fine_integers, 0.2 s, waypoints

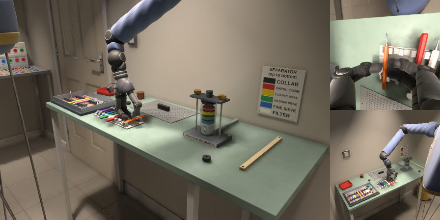R 524 -373 882, -21 -26 -94, 56 76 -33, 11, tips 0 -18 158, 15 14 160, -15 15 159. Base. Camera -481 -652 1267, 94 12 -32, 13 -99 0
52431,-37264,88166,-9409,-28365,4807,1067,0,-1845,15810,1517,1431,15962,-1517,1514,15945,0,0,0

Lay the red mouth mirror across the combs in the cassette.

53273,-36320,89747,-9578,-28881,3278,1216,0,-1813,15813,1517,1529,15959,-1517,1675,15940,-1,-3,-4
